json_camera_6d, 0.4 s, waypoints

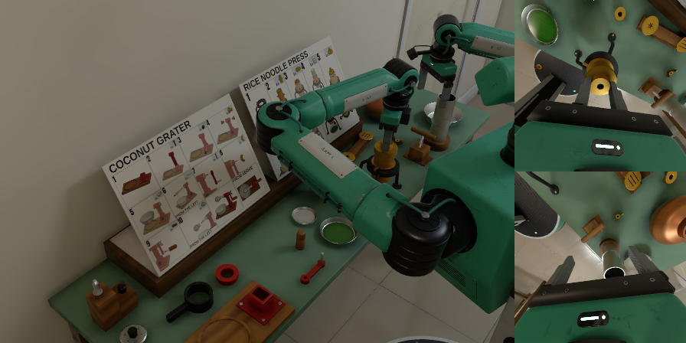R 530 -234 1701, -1 78 63, -34 -59 73, 104. L 360 -81 1547, 0 77 64, 37 -59 72, 33. Base. Camera 1111, 0 -78 -63
{"right": {"position": [0.530, -0.234, 1.701], "rotation": [-0.941, 0.207, -0.268, -0.338, -0.593, 0.731], "gripper": 0.104}, "left": {"position": [0.360, -0.081, 1.547], "rotation": [-0.927, -0.238, 0.290, 0.375, -0.589, 0.716], "gripper": 0.033}, "base": [0.000, 0.000, 0.000]}

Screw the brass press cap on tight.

{"right": {"position": [0.530, -0.234, 1.701], "rotation": [-0.941, 0.208, -0.267, -0.338, -0.594, 0.730], "gripper": 0.104}, "left": {"position": [0.361, -0.081, 1.547], "rotation": [-0.325, -0.599, 0.732, 0.946, -0.207, 0.250], "gripper": 0.022}, "base": [0.000, 0.000, 0.000]}
